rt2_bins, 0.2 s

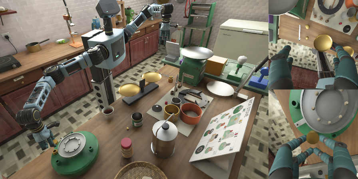R 64 -743 141, 1 1 -100, 82 -57 0, 26, tips 19 -22 131, 19 20 131, -19 6 127, -19 -6 127. L 435 183 419, 0 0 -100, 0 -100 0, 112, tips 19 66 131, 19 -66 131, -19 -66 131, -19 66 131. Base. Camera 676 -944 815, -34 72 -61, 92 39 -5

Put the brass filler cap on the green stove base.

0 125 123 111 128 128 128 230 128 128 128 128 128 128 128 128 128 128 128 128 128 128 128 128 128 128 0 128 128 128 128 128 128 128 128 128 128 128 128 128 128 128
